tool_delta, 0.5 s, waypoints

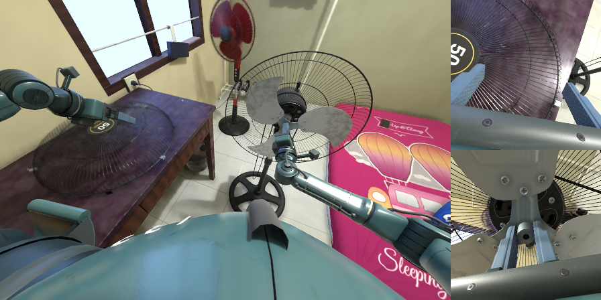R 242 398 460, 27 -2 96, 48 87 -12, 23. L -367 314 414, 14 79 59, 98 -4 -19, 110. Base. Head 11 49. Camera 1245, 0 75 66, 100 0 0

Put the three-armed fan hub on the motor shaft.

R500498512501501500490 L500500500500501502500 B500500500 E500499
